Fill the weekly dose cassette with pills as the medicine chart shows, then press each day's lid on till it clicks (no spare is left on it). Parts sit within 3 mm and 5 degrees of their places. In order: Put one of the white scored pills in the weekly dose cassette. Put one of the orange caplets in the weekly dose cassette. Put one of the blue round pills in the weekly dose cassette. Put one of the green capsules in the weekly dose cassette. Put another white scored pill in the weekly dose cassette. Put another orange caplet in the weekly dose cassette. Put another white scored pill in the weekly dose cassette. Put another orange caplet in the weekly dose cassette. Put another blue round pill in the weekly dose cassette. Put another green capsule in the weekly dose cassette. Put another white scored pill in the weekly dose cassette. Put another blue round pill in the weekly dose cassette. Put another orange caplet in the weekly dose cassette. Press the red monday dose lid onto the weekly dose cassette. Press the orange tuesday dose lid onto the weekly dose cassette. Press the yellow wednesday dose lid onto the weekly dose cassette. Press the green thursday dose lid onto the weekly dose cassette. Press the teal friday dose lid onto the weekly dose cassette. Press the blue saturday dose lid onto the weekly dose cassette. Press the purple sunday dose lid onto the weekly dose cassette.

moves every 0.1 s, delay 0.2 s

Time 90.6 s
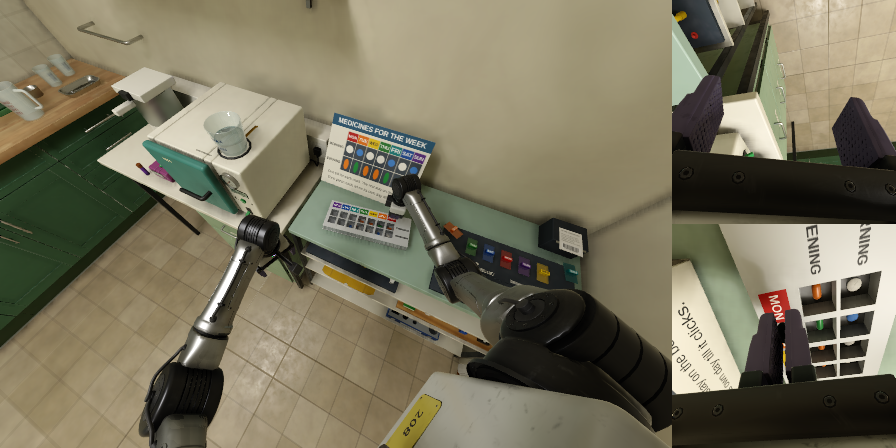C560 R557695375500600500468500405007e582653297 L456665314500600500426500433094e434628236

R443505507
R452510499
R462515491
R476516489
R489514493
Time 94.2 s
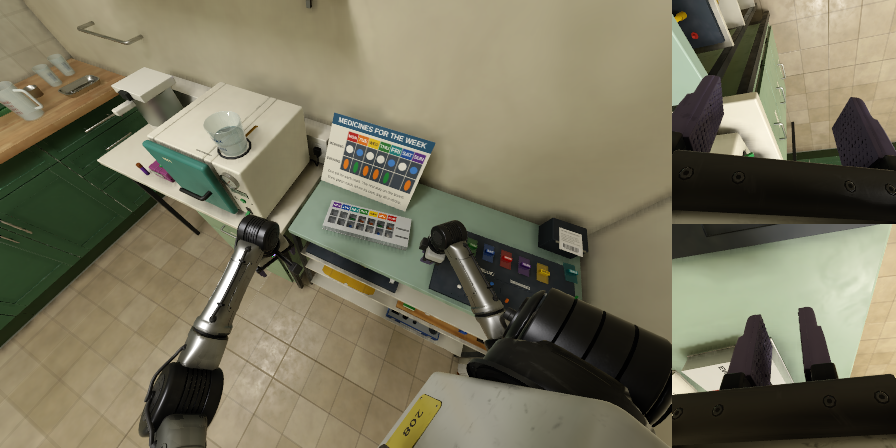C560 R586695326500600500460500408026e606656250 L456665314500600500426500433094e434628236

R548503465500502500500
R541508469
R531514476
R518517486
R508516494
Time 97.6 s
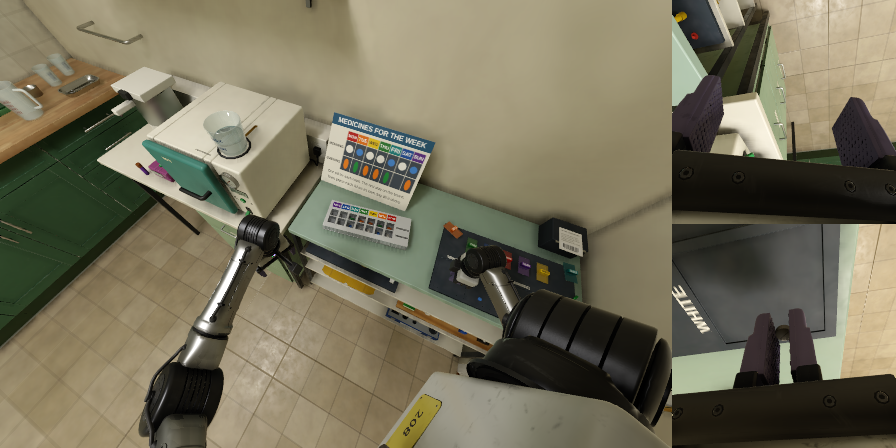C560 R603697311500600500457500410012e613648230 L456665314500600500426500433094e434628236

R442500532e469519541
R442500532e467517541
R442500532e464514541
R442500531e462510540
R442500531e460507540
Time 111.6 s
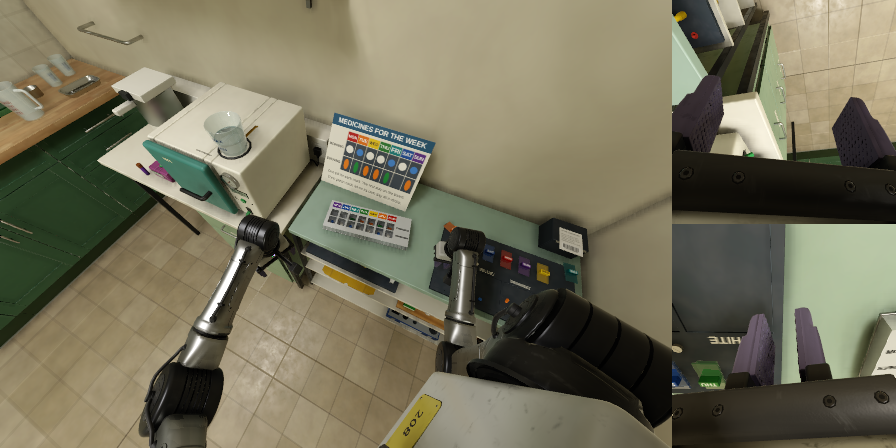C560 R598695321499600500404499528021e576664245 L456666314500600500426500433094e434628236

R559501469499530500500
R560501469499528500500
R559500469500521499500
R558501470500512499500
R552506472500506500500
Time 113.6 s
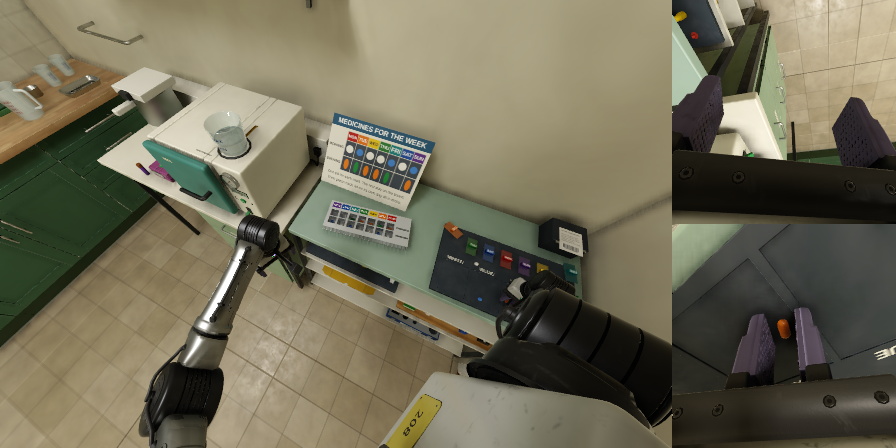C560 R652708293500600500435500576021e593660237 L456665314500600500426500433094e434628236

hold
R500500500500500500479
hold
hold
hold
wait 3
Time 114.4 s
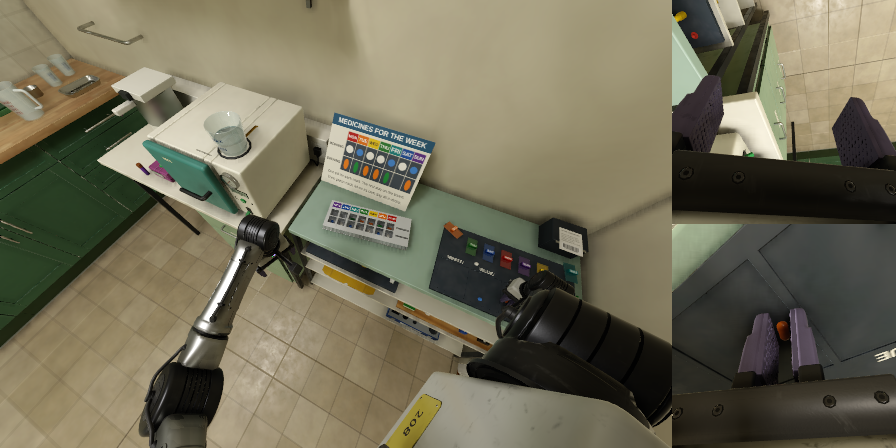C560 R652709293500600500435500576010e593660237 L456665314500600500426500433094e434628236

R500495500
R498488501
R494478506e497502503
R486472514
R472475527500497500500
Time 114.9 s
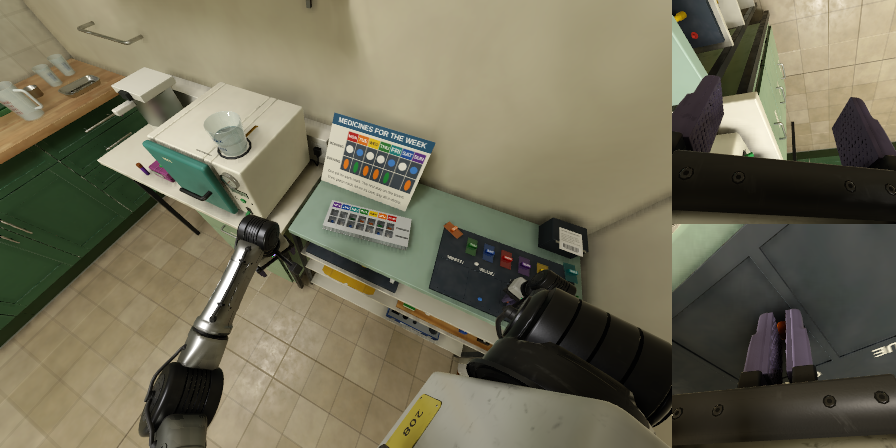C560 R652706293500600500435500576008e593660236 L456665314500600500426500433094e434628236

R460483538499492500500
R453492545499485500500
R452497547500479500500
R452500546500475501500
R452500546500472501500
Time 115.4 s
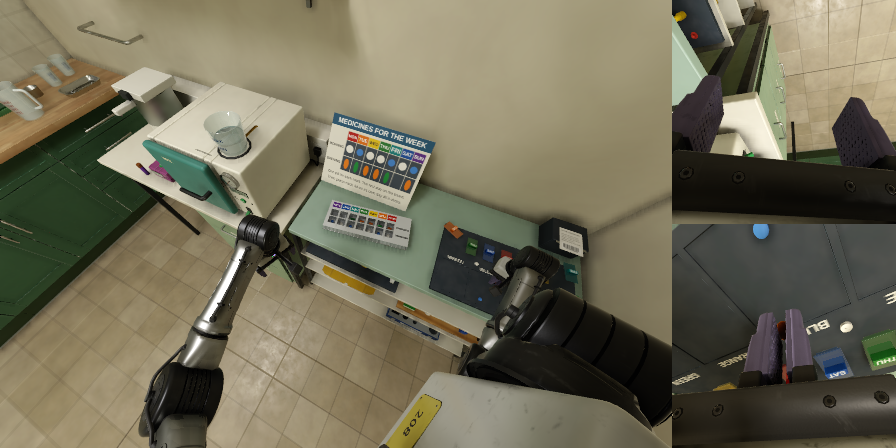C560 R638696306500600500428501570008e588662243 L456665314500600500426500433094e434628236

R452500546501471500500
R452500546501471500500
R452500545500472501500e497499533
R452500546500472501500e496498537
R452500547500471501500e496496539
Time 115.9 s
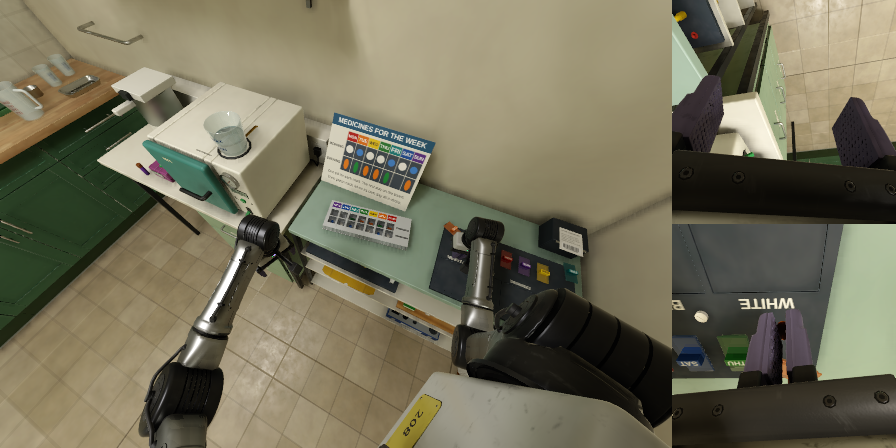C560 R609695334501600500402501522008e588663256 L456665314500600500426500433094e434628236

R452500546500471500500
R450499544501472500500
R448500541501472501500
R445500538500472501500
R443500534500472500500
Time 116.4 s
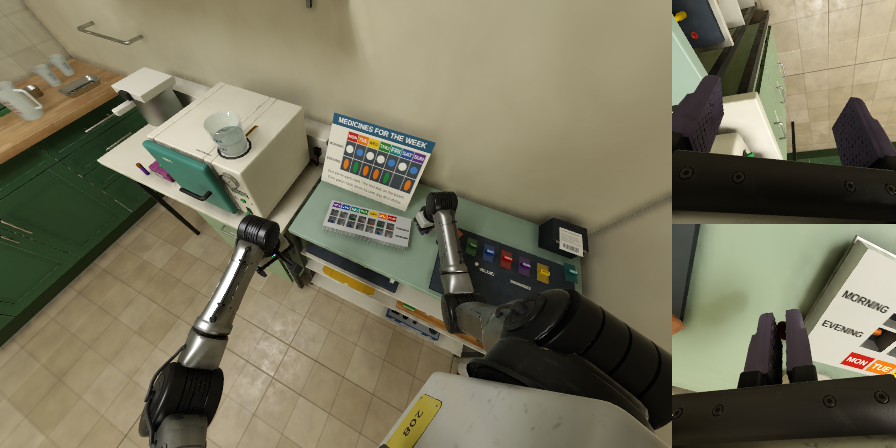C560 R583695359501600500405501469008e585660278 L456665314500600500426500433094e434628236

R440500530500471500500
R438500526500471501500
R437500522500472501500e467487529
R436500520501473501500
R434500518500475501500
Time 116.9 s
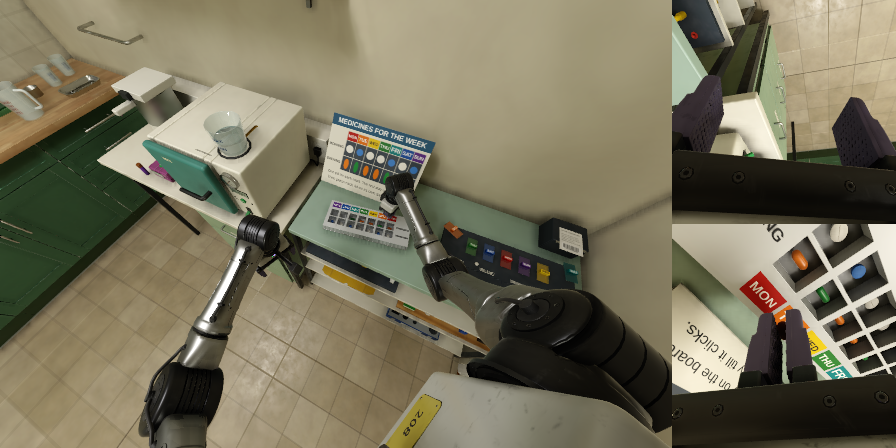C560 R551695376501600499435500424008e575653299 L456665314500600500426500433094e434628236

R435501516500480501500
R437503513500488501500
R441506507501494500500
R450511497
R463515489
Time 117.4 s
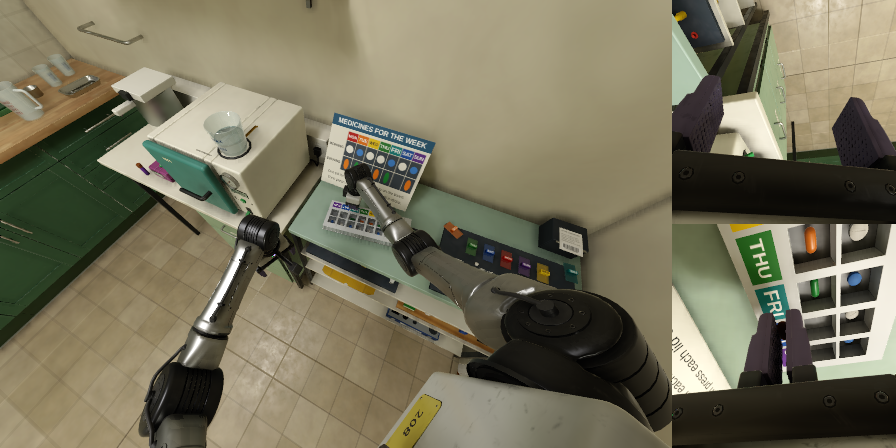C560 R517696386500600499470499405008e553643313 L456665314500600500426500433094e434628236

R479516490
R492513496
R498506499
R500502499
hold
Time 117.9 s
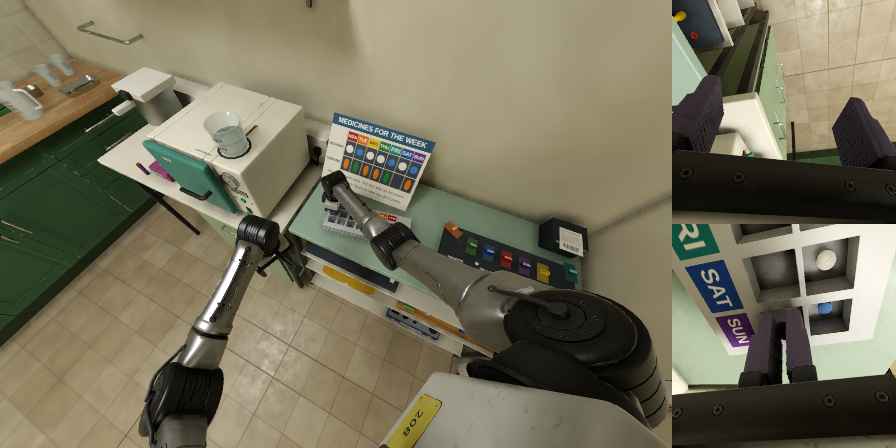C560 R500703383500600500471500404008e540638314 L456665314500600500426500433094e434628236

hold
R500500501500500500519
hold
hold
hold
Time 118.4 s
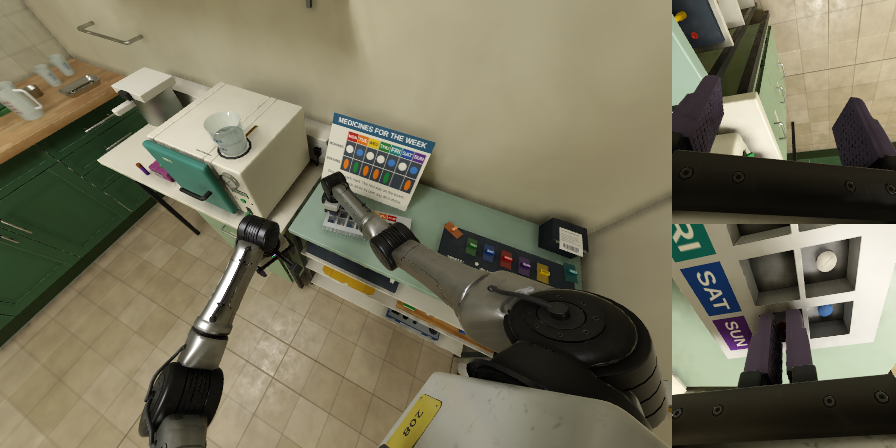C560 R500704383500600500471500404008e540638314 L456665314500600500426500433094e434628236

hold
hold
R500499500
R501493500
R503487499
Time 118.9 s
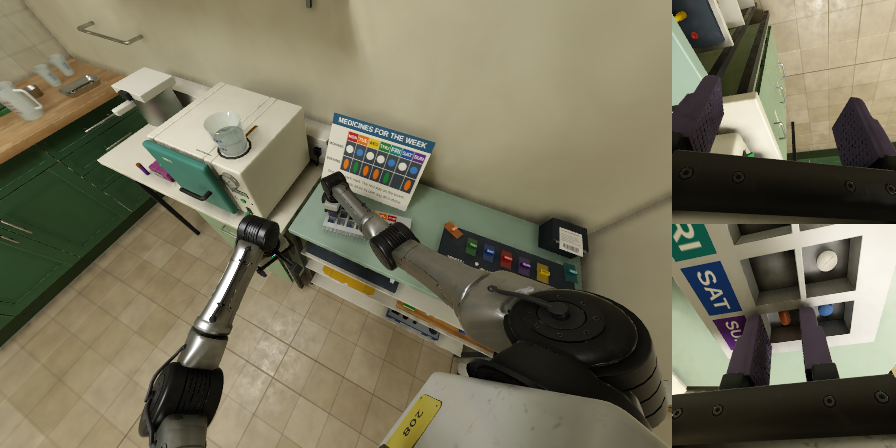C560 R500704383500600500471500404027e540638314 L456665314500600500426500433094e434628236

R514483496
R529483491499502500500
R546489485499508500500
R556495482500516500500e540526473
R558499481500525500500e535524470
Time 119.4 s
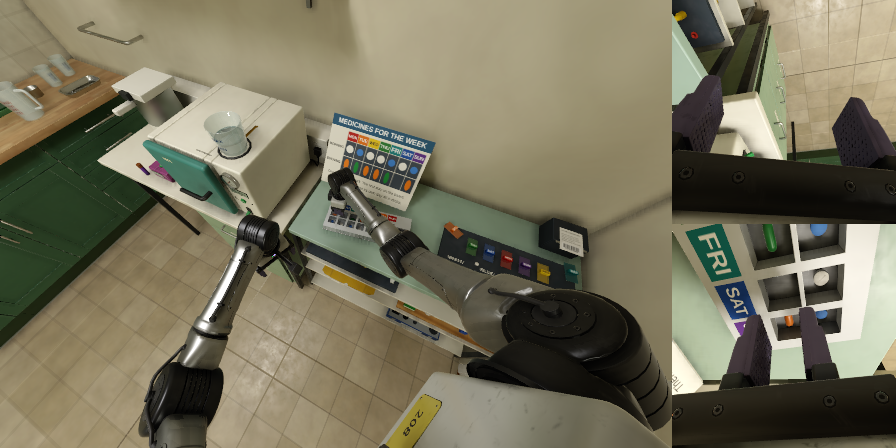C560 R508696381500600500469500405027e547644311 L456665314500600500426500433094e434628236

R555500482500533500500e527519471
R553501484499537500500e521516472
R552501484499538500500
R550501484500538500500
R550501484500538500500
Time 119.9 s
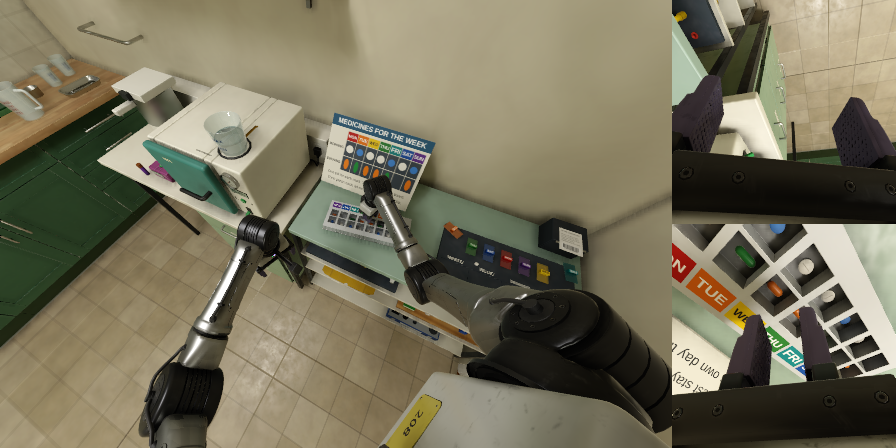C560 R538695371500600500424500435027e564655296 L456666314500600500426500433094e434628236

R550501484500538499500
R550500484499537499500
R549500484499537500500
R549500485500537500500
R549501484500537499500
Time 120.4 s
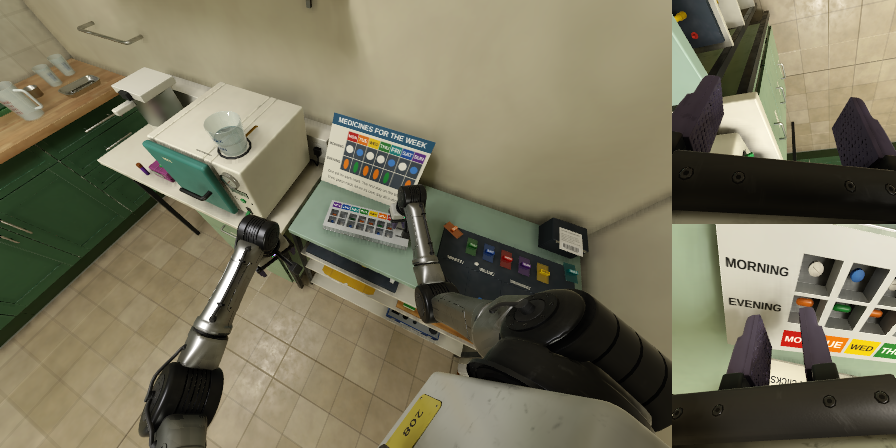C560 R565695362500600500400500501027e570661283 L456665314500600500426500433094e434628236

R549501484500537499500
R550500485500538500500
R550500485500537500500
R549500485500537500500
R549500484500537499500
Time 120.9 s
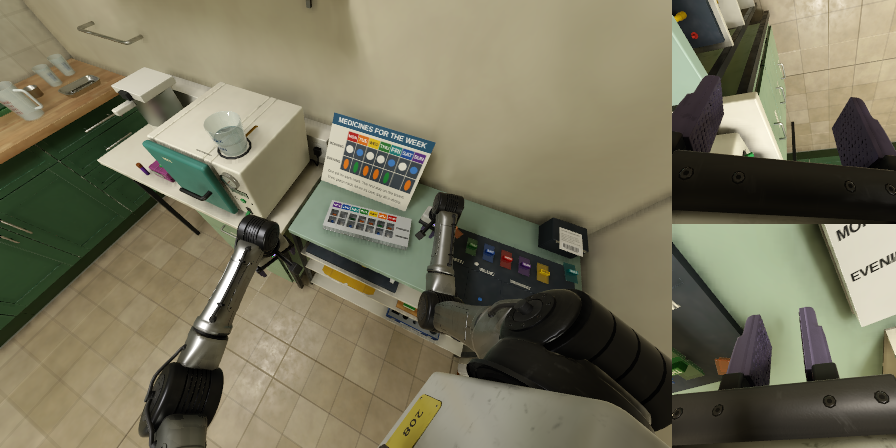C560 R592695354499600500425500566027e571662276 L456665314500600500426500433094e434628236

R549500485500537499500
R550500485500537500500
R550500485500537500500
R550500485500537500500
R553500484500536499500
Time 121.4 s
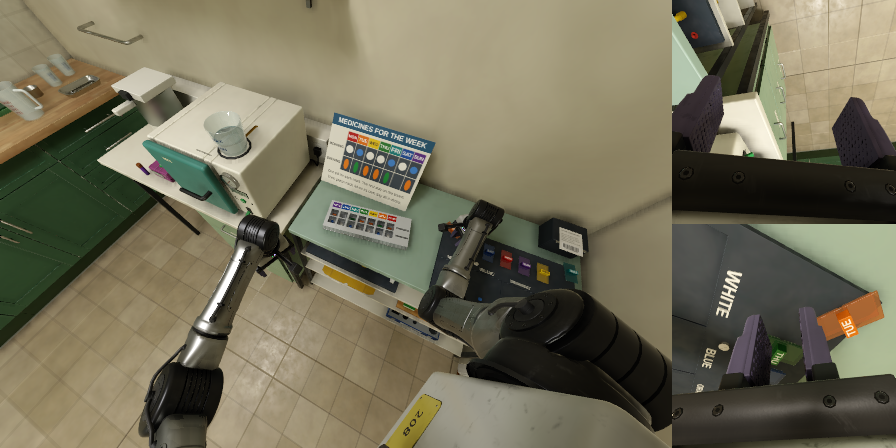C560 R619695345499600500485500599027e573662278 L456665314500600500426500433094e434628236

R556499483499532499500
R559499482500523500500
R559500482500513500500
R552503484500505499500
R541505488500501499500
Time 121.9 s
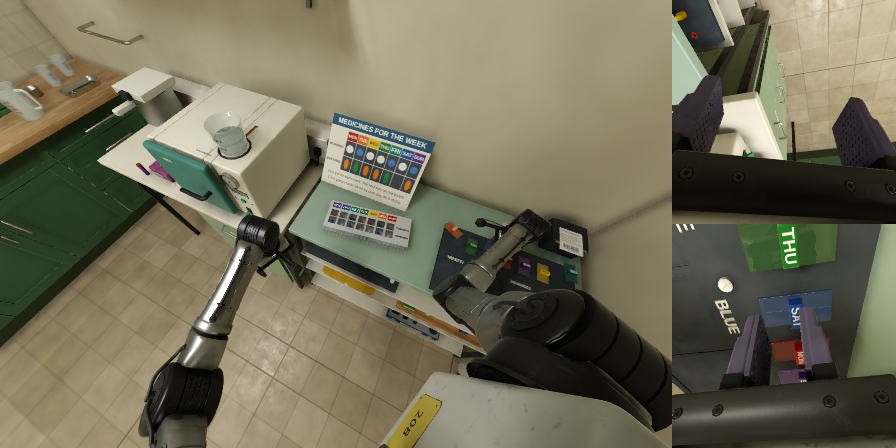C560 R649696335499600500540500592027e584658285 L456665314500600500426500433094e434628236

R524508493
R511510496
R503507499
R501502500
hold
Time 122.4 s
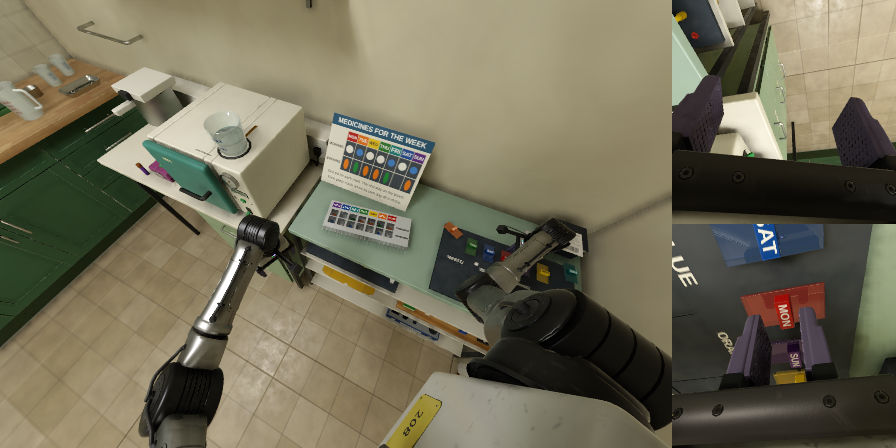C560 R665699330500600500542500591027e597654285 L456665314500600500426500433094e434628236

R500500500
hold
R500503500
R501506501
R501511501
